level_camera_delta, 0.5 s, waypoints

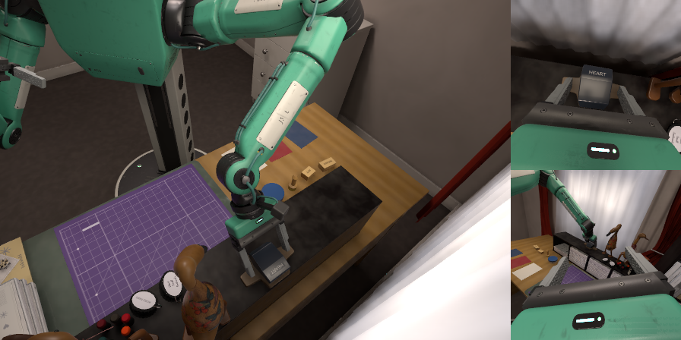R -450 376 488, 92 7 -39, -33 -42 -85, 110. L 71 618 257, 35 81 -46, -80 1 -60, 88. Camera 844, 5 78 63, 100 -7 0

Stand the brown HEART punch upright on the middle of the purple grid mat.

R500500500500500500500 L502508499500500500500
